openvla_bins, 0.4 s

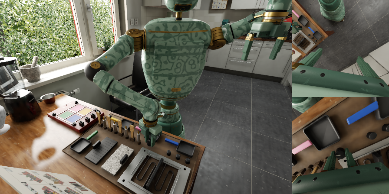R 20 228 731, 0 87 49, 71 34 -62, 29. L 445 -159 567, 0 87 49, 99 -5 10, 110. Base. Camera 595, 0 -87 -49

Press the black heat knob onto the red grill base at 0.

120 65 98 129 132 131 0 128 128 128 128 128 128 255 128 128 128
